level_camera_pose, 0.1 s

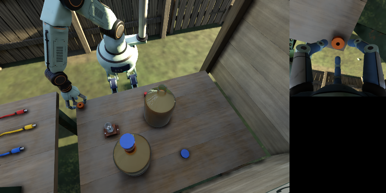R -416 751 417, 0 100 -1, -100 0 -8, 58, tips 0 -37 147, 32 18 146, -32 18 146. Base. Camera 1497, 0 85 52, 100 0 0
R396688354500600499400500492058t500500500i500500500m500500500 B500500500

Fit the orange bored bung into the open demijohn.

R396690354500600499400500492058
